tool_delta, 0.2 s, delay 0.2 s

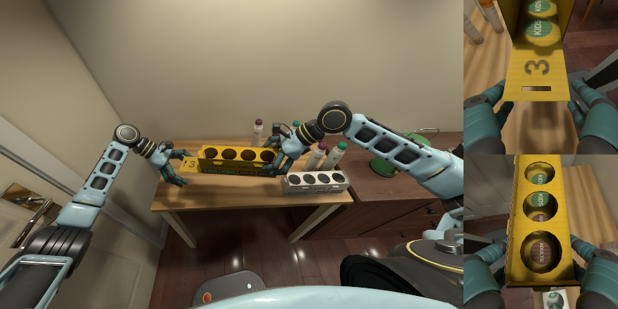R 117 394 323, -57 82 6, 10 0 100, 67, tips 19 -40 125, 19 43 130, -19 43 130, -19 -40 129. L -174 479 346, 70 71 -7, -10 0 -100, 89, tips 19 53 131, 19 -52 131, -19 -52 131, -19 52 131. Base. Head -12 48. Camera 617, 0 75 67, 100 0 0

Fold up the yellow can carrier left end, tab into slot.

R500499500500500500485t500522496i500463493m500462491r500533493 L493547494503501497501t500499499i500498500m500498500r500502500
